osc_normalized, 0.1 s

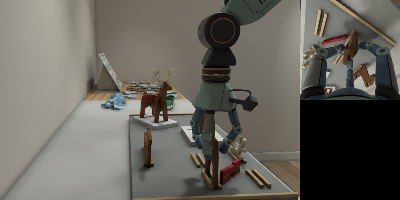R 443 -8 101, 0 0 -100, 100 3 0, 47, tips 0 -23 147, 30 18 147, -31 18 147. Camera 612 585 322, -5 -98 -19, -100 5 0

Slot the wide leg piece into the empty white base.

[0.000, 0.000, 0.000, 0.000, 0.000, 0.000, 0.45, 0.000, 0.000, 0.000, 0.000, 0.000, 0.000, 0.000, 0.000, 0.000]
